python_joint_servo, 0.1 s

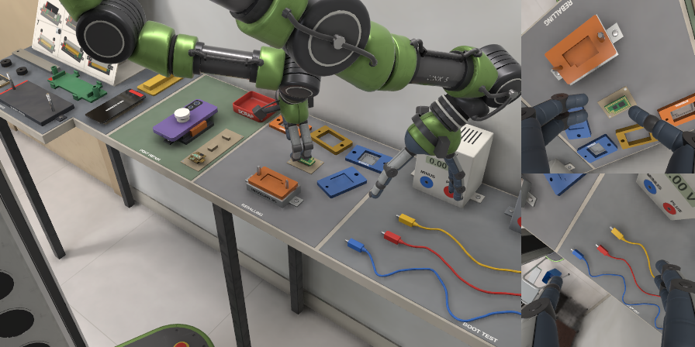R joints 4 45 24 11 -115 17, 580 -238 133, -14 1 -99, 93 -34 -14, 126, tips 0 -75 146, 12 74 147, -12 74 147. L joints -30 14 65 -37 -92 -70, 494 54 66, 0 -1 -100, 23 97 -1, 50, tips 0 34 131, 12 -33 132, -12 -33 132. Torso joints 825. Base. Camera 52 -788 807, 30 70 -65, 89 -44 -7
right.servo_j([0.072, 0.782, 0.417, 0.196, -2.011, 0.300])
right.gripper.move(0.126)
right.move_thumb(0.000, -0.075, 0.146)
right.move_index(0.012, 0.074, 0.147)
right.move_middle(-0.012, 0.074, 0.147)
left.servo_j([-0.532, 0.250, 1.136, -0.654, -1.612, -1.219])
left.gripper.move(0.050)
left.move_thumb(0.000, 0.034, 0.131)
left.move_index(0.012, -0.033, 0.132)
left.move_middle(-0.012, -0.033, 0.132)
torso.move(0.825)
base.move(0.000, 0.000, 0.000)

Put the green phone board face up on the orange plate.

right.servo_j([0.072, 0.785, 0.411, 0.195, -2.009, 0.299])
left.servo_j([-0.508, 0.169, 1.228, -0.708, -1.282, -1.636])
